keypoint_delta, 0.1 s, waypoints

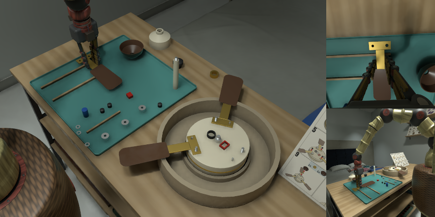R -295 835 1009, 0 100 1, 74 -1 67, 27. Base. Camera 868, -1 74 67, 100 1 0

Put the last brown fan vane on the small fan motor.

R501488501520500516480501479 B500500500
